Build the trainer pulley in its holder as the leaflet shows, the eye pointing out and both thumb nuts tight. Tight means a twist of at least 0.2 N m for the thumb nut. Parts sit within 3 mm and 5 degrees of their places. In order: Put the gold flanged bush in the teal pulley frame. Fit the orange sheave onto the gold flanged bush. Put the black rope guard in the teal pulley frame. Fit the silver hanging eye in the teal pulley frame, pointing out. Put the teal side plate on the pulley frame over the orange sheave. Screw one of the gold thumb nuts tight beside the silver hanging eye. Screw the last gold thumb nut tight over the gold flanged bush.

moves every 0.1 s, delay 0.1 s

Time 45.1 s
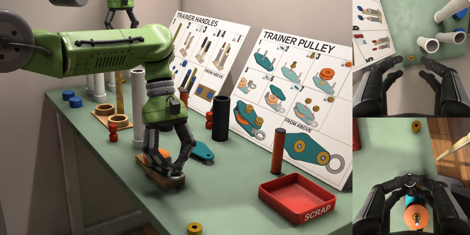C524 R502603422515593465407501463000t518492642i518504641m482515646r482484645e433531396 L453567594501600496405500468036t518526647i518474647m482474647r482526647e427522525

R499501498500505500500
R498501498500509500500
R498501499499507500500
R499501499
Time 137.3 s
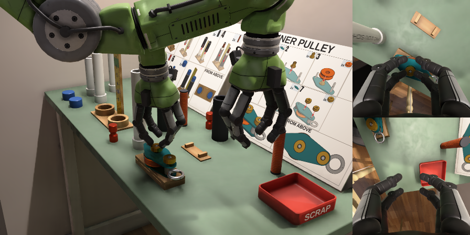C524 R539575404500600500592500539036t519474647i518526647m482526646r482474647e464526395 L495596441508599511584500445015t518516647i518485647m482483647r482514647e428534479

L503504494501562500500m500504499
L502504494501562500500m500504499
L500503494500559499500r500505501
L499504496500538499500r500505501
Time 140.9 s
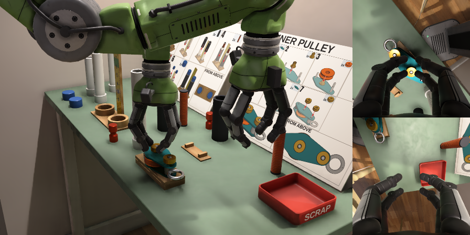C524 R539575404500600500592500539036t519474647i518526647m482526646r482474647e463526395 L492596434496599487404500527015t518516647i518485647m482485646r482516646e428537481

L494503507500563500500
L495503508500563500500
L496503509500562501500
L498503509501562501500
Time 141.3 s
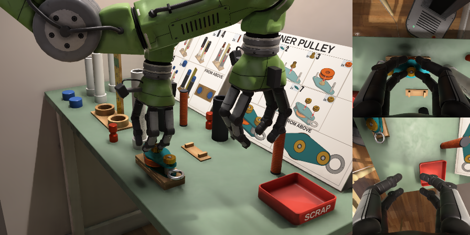C524 R539575404500600500592500539036t519474647i518526647m482526646r482474647e464526395 L489596436488599494457500590015t518516647i518485647m482485646r482516646e431536479

L500503509501563501500
L501503508500563501500r500500502
L503503508500562501500
L504503507501562501500r500501502
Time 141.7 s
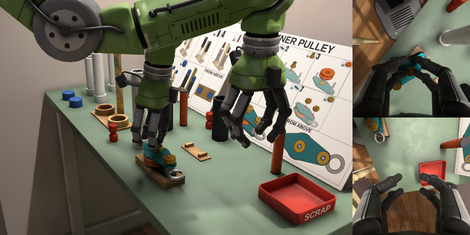C524 R539575404500600500592500539036t519474647i518526647m482526646r482474647e464526395 L489596439488599506541500591015t518516647i518485647m482484646r482515646e432534478

L505503506501562500500m500501500
L505503504501562501500
L506504503501562501500m500502500r500503502
L506504501501562501500m500503500
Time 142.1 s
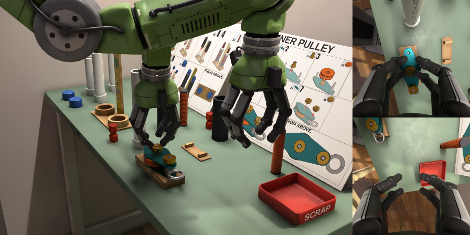C524 R539575404500600500592500539036t519474647i518526647m482526646r482474647e464526395 L492596442497599513596499529015t518516647i518485647m482483647r482514646e431534478

L506504500501562500500r500504502
L506504498501563500500r500505502
L505504497501563500500m500504500
L504504496501562500500r500505502
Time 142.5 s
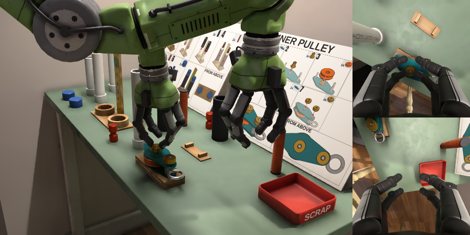C524 R539575404500600500592500539036t519474647i518526647m482526646r482474647e464526395 L495596441508599511584500445015t518516647i518485647m482483647r482513646e428534479

L503504495501562500500r500506502
L502504494501562500500m500504499
L501504494500558499500r500506502
L500504496500538499500
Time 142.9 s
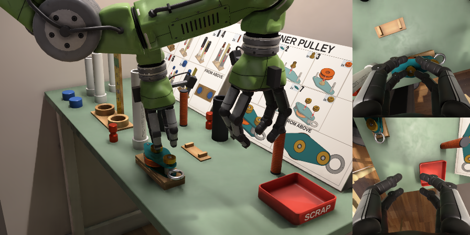C524 R539575404500600500592500539036t519474647i518526647m482526646r482474647e464526395 L497596438513599502512500401015t518516647i518485647m482484647r482515646e426533481

L499504499500516499500
L499503499
Lr500499500
Lm500501501r500498499
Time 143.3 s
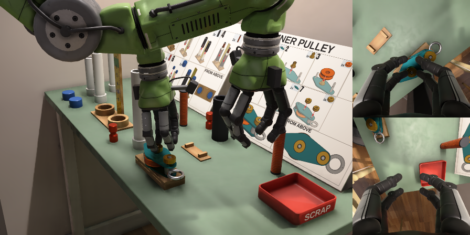C524 R539575404500600500592500539036t519474647i518526647m482526646r482474647e464526395 L497596437514599498479500402015t518516647i518485647m482486646r482520648e425533482

L499501500r500497499
L499496500r500497499
L499493501500493500500m500501501r500497499
L499494504500472500500r500497499
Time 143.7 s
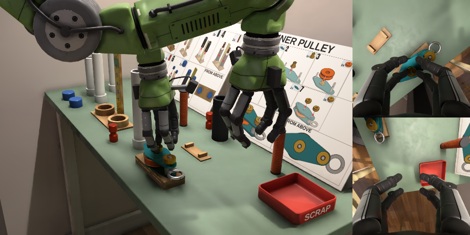C524 R539575404500600500592500539036t519474647i518526647m482526646r482474647e464526395 L497596437514599498479500402015t518516647i518485647m482486647r482518648e425533482

L498498507500451499500m500499500
L497500508500441499500
L496499507500439500500m500498500
L494499507500439500500m500499500
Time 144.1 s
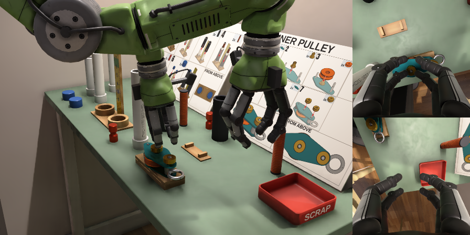C524 R539575404500600500592500539036t519474647i518526647m482526646r482474647e463526395 L497595439513599505536500407015t518516647i518485647m482486647r482516647e426533481

L494499505500439500500
L492500504500439500500
L492500503500439500500
L491500501500439500500
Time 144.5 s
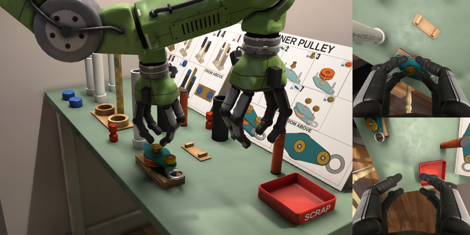C524 R539575404500600500592500539036t519474647i518526647m482526646r482474647e463526395 L494594442505599513594500467015t518516647i518485647m482485647r482516647e429533479

L491500499500439500500
L492499497500439500500
L493500496500439500500
L494499495500440500500
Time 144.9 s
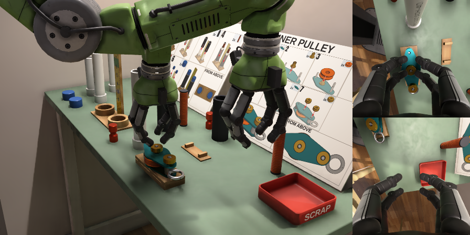C524 R539575404500600500592500539036t519474647i518526647m482526646r482474647e463526395 L491595441493599512586500551015t518516647i518485647m482485647r482516647e431534478

L495500494500439500500
L497500493500439500500
L498500493500439500500
L500499493500439499500
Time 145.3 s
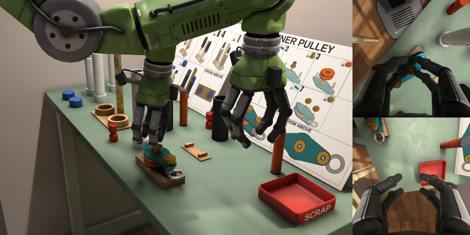C524 R539575404500600500592500539036t519474647i518526647m482526646r482474647e463526395 L489595438486599503517499599015t518516647i518485647m482485647r482516647e432535478

L501499493499439499500
L503500494499439499500
L504500495499439500500
L506499496499439500500
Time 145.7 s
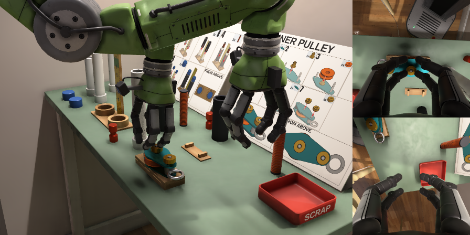C524 R539575404500600500592500539036t519474647i518526647m482526646r482474647e463526395 L490595435490599492436500577015t518516647i518485647m482485647r482516647e430536480

L505501498500446500500
L502505499500468500500
L499507500500496499500
L496505502500527499500
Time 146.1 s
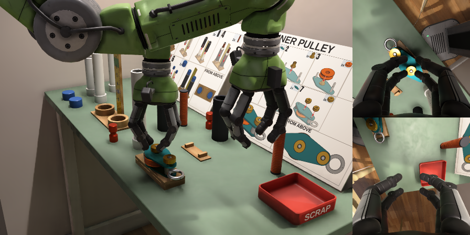C524 R539575404500600500592500539036t519474647i518526647m482526646r482474647e463526395 L492596434497599487401499517015t518516647i518485647m482485647r482516647e428537481

L493503504500549500500
L493503506500560501500
L494503507500562501500
L496503508500562500500
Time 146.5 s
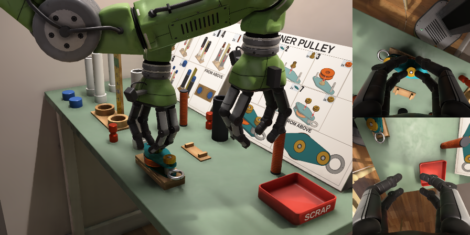C524 R539575404500600500592500539036t519474647i518526647m482526646r482474647e464526395 L490596435491599490425500566015t518516647i518485647m482485647r482516646e430536480

L497503509500562500500m500499500
L498503509500563501500r500499501
L500502509501563501500
L502502508501562501500
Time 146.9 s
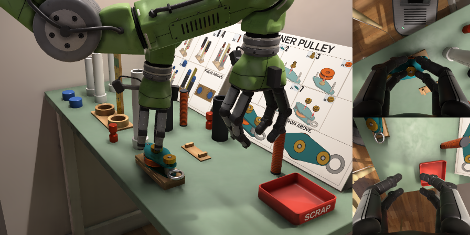C524 R539575404500600500592500539036t519474647i518526647m482526646r482474647e464526395 L489596438487599500502500600015t518516647i518485647m482484646r482516646e432535478

L503502508501562501500
L504502507501562501500m500501500
L504502506501562501500
L505502505501562500500
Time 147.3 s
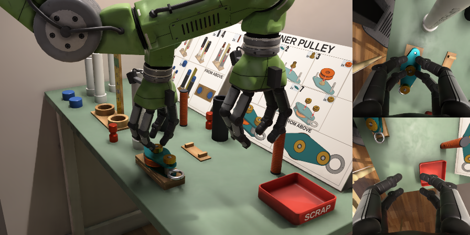C524 R539576404500600500592500539036t519474647i518526647m482526646r482474647e464526395 L491596441492599511578500563015t518516647i518485647m482483646r482515647e432534477

L506502504500562500500m500502500
L506502502501562500500
L506502501501563500500
L506502499501563500500m500503501
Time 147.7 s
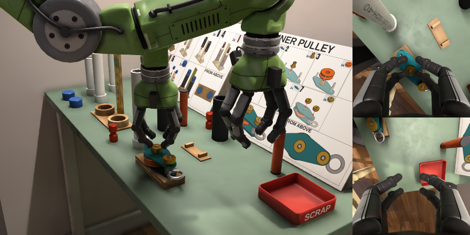C524 R539575404500600500592500539036t519474647i518526647m482526646r482474647e463526395 L494596441503599513598500482015t518516647i518485647m482483646r482516647e430534478

L506502498501562500500
L505502496501562499500r500499499
L505503495500562499500
L503503494500562499500
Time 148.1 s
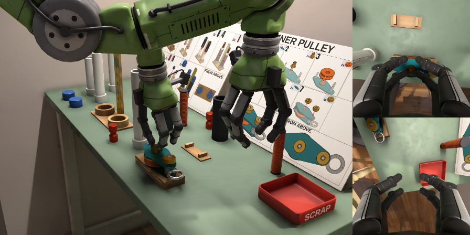C524 R539575404500600500592500539036t519474647i518526647m482526646r482474647e464526395 L496596439511599507549501413015t518516647i518485647m482484646r482516647e427533480

L502503494500555499500
L501503497500534499500
hold
hold
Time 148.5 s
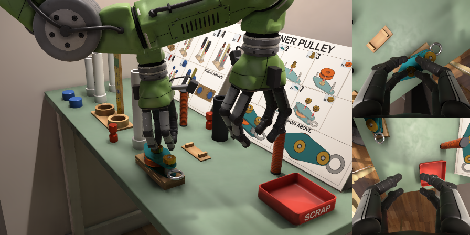C524 R539575404500600500592500539036t519474647i518526647m482526646r482474647e464526396 L497596437513599498481501402015t518516647i518485647m482485646r482516646e425533482

L499503500m500500501
L499502500t500504500i500496500m500495501r500503500
L499498500t500509500i500490500m500488501r500510500
L499495501500493499500t500509500m500486501r500513500
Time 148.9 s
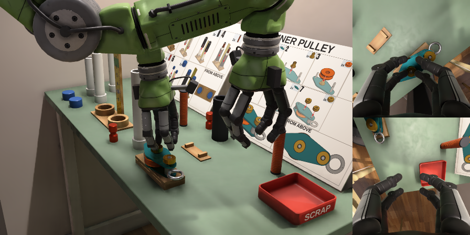C524 R539575404500600500592500539036t519474647i518526647m482526646r482474647e464526395 L497596437513599498479501402017t518517647i518484647m482485646r482516646e425533482

L500494504500472499500m500489500r500508500
L499497507500452500500m500497499r500503500
L497499508500443500500m500501499r500499500
L496499507500441499500
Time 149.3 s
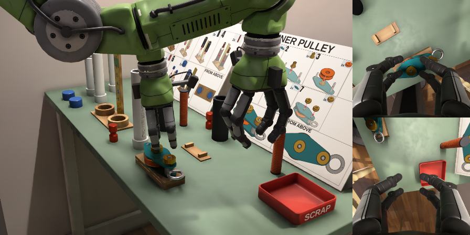C524 R539576404500600500592500539036t519474647i518526647m482526646r482474647e463526395 L497595438514599503514501401035t518525647i518475647m482473647r482527646e426533481

L494500507500440499500
L494500505500440500500
L493500504500441500500
L492499503500441500500
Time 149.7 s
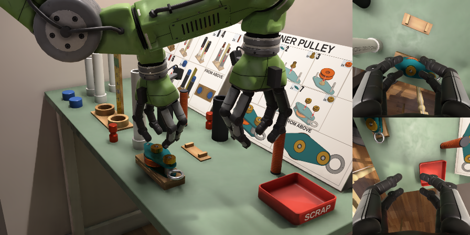C524 R539575404500600500592500539036t519474647i518526647m482526646r482474647e463526395 L495595441508599512584500445035t518526647i518475647m482474646r482525646e428533479

L491499501500441500500
L491499500500441500500
L492500498500441500500
L493501497500441500500
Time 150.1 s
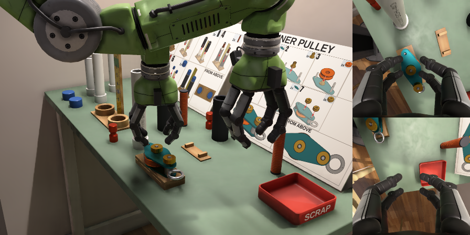C524 R539575404500600500592500539036t519474647i518526647m482526646r482474647e463526395 L492595442497599514597500526035t518526647i518475647m482474646r482525646e431533478

L494504495500440500500
L495507495500447500500
L497509497500469500500
L498508500500489500500
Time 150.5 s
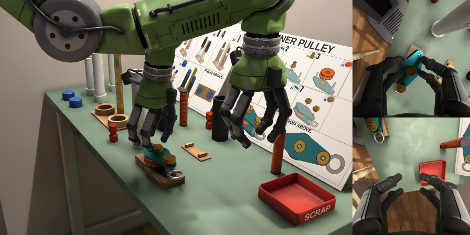C524 R539575404500600500592500539036t519474647i518526647m482526646r482474647e463526395 L490596440488599507547499588035t518526647i518475647m482474646r482525646e432534477

hold
hold
L499500500
hold
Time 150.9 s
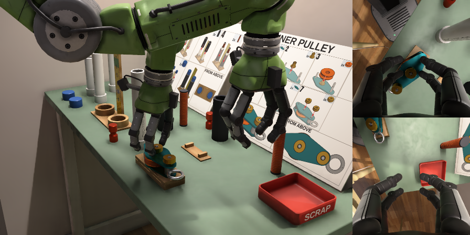C524 R539575404500600500592500539036t519474647i518526647m482526646r482474647e463526395 L489598439487599506538499592035t518526647i518475647m482474646r482525646e432534477

hold
L499500501499500499500t500496500i500504500m500504500r500497500
Lt500490500i500510500m500509500r500491500
Lt500488500i500512500m500512500r500489500
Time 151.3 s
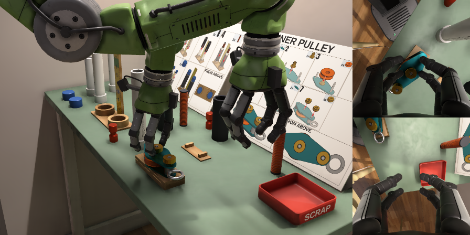C524 R539576404500600500592500539036t519474647i518526647m482526646r482474647e463526395 L489599439488599506538500592031t518523647i518476647m482476646r482524646e432535478

Lt500489500i500511500m500512500r500489500
Lt500495500i500506500m500499500r500501500
Lt500497499i500505498m500508497r500493498
Lt500490494i500517491m500522490r500479491
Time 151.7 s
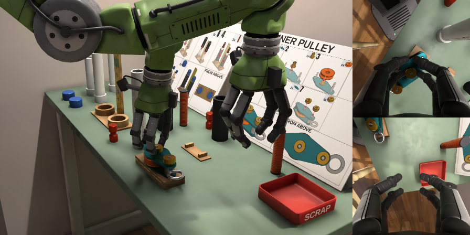C524 R539575404500600500592500539036t519474647i518526647m482526646r482474647e463526395 L489599439488599505538500592008t518512647i518488647m482480648r482520647e432535478

Lt500481489i500528483m500535482r500466483
Lt500475484i500534475m500545472r500456472
Lt500476484i500533475m500547468r500454469
Lt500476484i500533475m500547468r500454468
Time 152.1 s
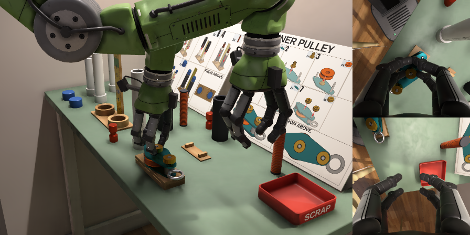C524 R539576404500600500592500539036t519474647i518526647m482526646r482474647e463526395 L489599439488599505538500592000t518506643i518496642m482482647r482517646e432535478

hold
Lt500476484
hold
hold
L500499501500507500500
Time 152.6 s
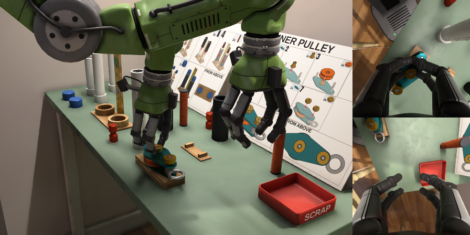C524 R539575404500600500592500539036t519474647i518526647m482526646r482474647e463526395 L489599439488599505539500592000t518506643i518497642m482482646r482517646e432535478

L500499502500516500500
L500499503500523500500m500547468
L500500503500525500500
L501500503500525500500
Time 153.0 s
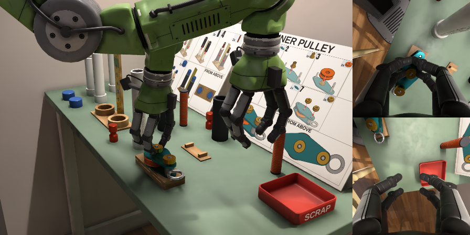C524 R539576404500600500592500539036t519474647i518526647m482526646r482474647e463526395 L489599440489599508555500583000t518506643i518497642m482482646r482517646e432534478

L501499503500525500500
L501499503500526499500
L502500502500526499500
L501499502500521500500
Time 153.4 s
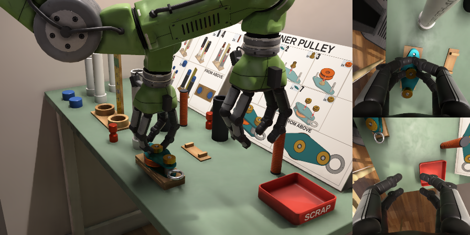C524 R539576404500600500592500539036t519474647i518526647m482526646r482474647e463526395 L490599441492599511581500559000t518506643i518497642m482482646r482517646e431534478

L501499502500515500500
L500499501500511500500
L498499500500496500500
hold
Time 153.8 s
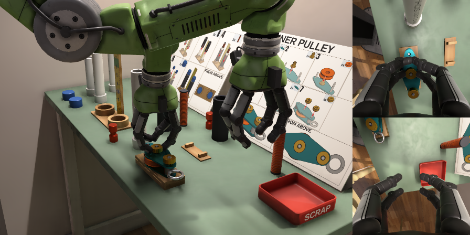C524 R539576404500600500592500539036t519474647i518526647m482526646r482474647e463526395 L491599442495599513592500540000t518506643i518497642m482482646r482517646e431534478

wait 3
Lt500478485i500531477m500545470r500456470
Lt500491493i500516490m500530484r500470484
L499498500t500510502i500491502m500505497r500495497
Lt500519503i500478504m500492500r500508500
